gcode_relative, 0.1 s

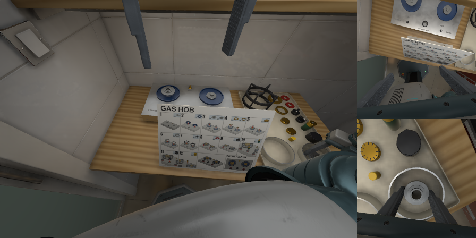R 127 -706 19, 0 0 -100, -87 -50 0, 66. L 309 -95 495, -1 -1 -100, 0 -100 1, 128. Base. Camera 123 -24 581, 58 -16 -80, -27 -96 0

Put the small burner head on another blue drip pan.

T1 G91 G1 X0.3 Y0.4 Z14.6 A0.0 B0.0 C0.0 S53.7
